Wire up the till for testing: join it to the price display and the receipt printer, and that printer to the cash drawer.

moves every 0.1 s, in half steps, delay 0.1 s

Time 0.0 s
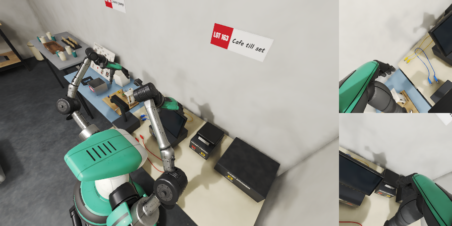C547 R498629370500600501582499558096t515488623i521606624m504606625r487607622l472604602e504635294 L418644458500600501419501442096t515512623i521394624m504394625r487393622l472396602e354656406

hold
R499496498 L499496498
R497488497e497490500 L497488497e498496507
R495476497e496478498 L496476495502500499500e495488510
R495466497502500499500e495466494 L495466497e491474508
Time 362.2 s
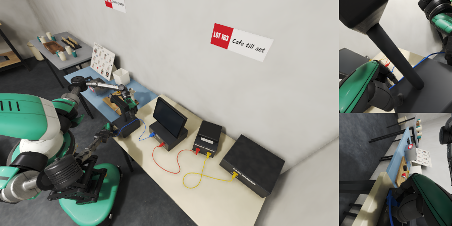C547 R402727409539582542430497571007t516530625i515561626m506545564r490543557l478541552e407638305 L431711436516593468449536578014t515473624i515432626m506456574r490460566l478461559e332673480

Rt499509498i501491498m500500501r500500501 Lt500524501
Rt499508498i501492498m500499502r500499502l501500502
Rt499507498i500493498m499499503r500499503l501499503
Rt499506499i500493498m499499504r500499503
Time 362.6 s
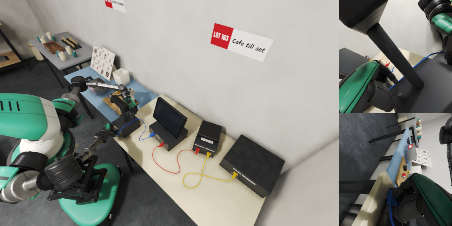C547 R402727409539582542430497571008t516530625i516562627m507545564r490543557l478541552e407638305 L431711436516593468449536578014t515473623i515432626m506456574r490460566l478461559e332673480

Rt499505499i500494498m500499504r500499503l500499503
Rr500499503 Lt499524502
Ri501495499m500500503l500500502
R505500504499498502500r500499502l501500502
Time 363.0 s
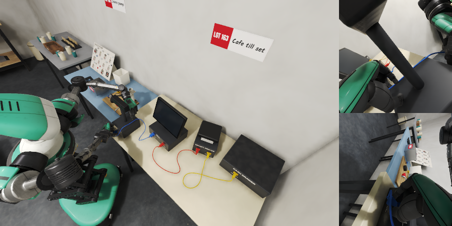C547 R402727409539582542430497571008t516530625i515562626m507543569r490541561l478540555e407638305 L431711436516593468449536578014t515473623i515432626m506456574r490460566l478461559e332673480

R508498503498492503500
R512498501495488504500t499505499m500500501r500500501
R513496500494488505500m500500501r500500501
R510498500495490504500
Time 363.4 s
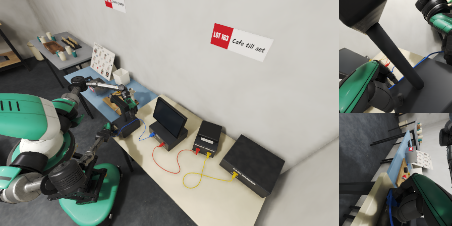C547 R402727409536583543427497568008t516530625i516562627m506544571r490540563l479540557e410645301 L431711436516593468449536578014t515473623i515432626m506456574r490460566l478461559e332673480

R509500502m500500501 Lt500523503
hold
Rt500504499l500500501
hold
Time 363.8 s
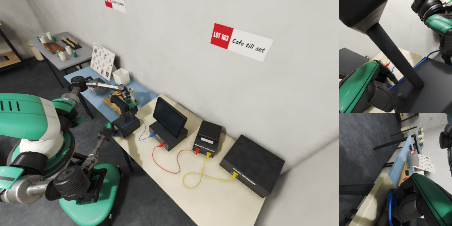C547 R403726408532585542423497564008t516530625i516562627m506544572r490540564l479540557e411650299 L431711436516593468449536578013t515472624i515432626m506456574r490460566l478461559e332673480

R508500503502500501500 L500532497
R509500504503500502500 L498532496
R514500508 L498532493
R518500513500502503500 L498532493t500524502
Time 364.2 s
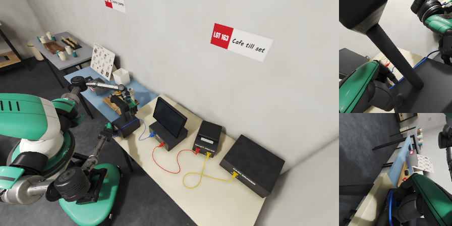C547 R403726409531585543423496564008t516530625i516562627m506544572r490540564l479540558e412651298 L431711436516593468449536578013t514472624i515432626m506456574r490460566l478461559e332673480

R519502514
R519502512 L498532496t502523501
R516500509 Lt503523501
hold
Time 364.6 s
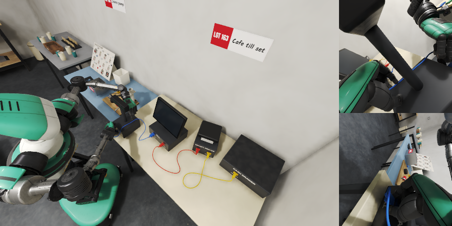C547 R405726411530585543424495564007t516531625i516563627m506544572r490540564l479540558e413654299 L431711436516593468449536578014t512473624i515432626m506456574r490460566l478461559e332673480

Lt505523502
hold
Lt506523502
Lt507523503
Lt507522503
R507502500 Lt508522503
R504502498
